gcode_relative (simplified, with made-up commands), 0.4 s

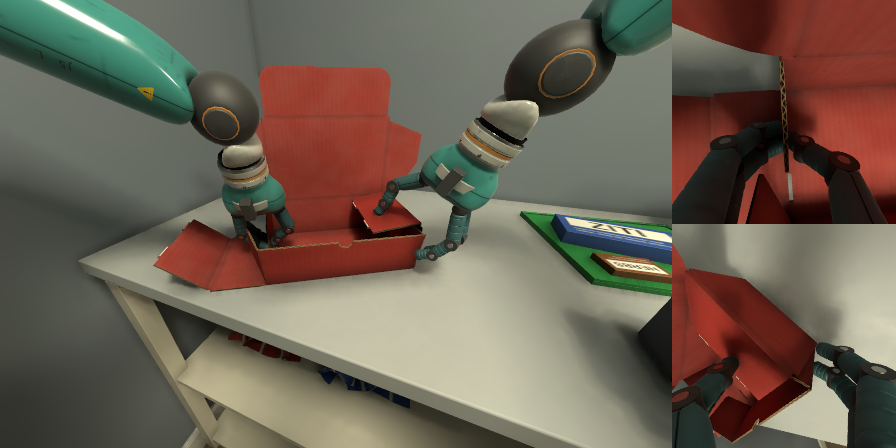R 512 -116 885, 30 35 -89, -58 -67 -46, 81, tips 0 -59 145, 12 43 147, -12 37 147. L 554 124 843, 36 1 -93, 5 -100 1, 0, tips 0 7 144, 12 -7 145, -12 -5 146. Base. Head 0 28. Camera 198 0 1067, 88 0 -47, 0 -100 0

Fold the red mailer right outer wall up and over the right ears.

T1 G91 G1 X0.1 Y0.5 Z0.0 A-0.2 B0.1 C0.0 S61.0
T1 M100 (thumb) 0.0 1.7 2.7
T1 M100 (middle) 0.0 -13.5 -2.1
T2 G91 G1 X0.0 Y0.0 Z0.0 A0.0 B0.0 C0.0 S0.5
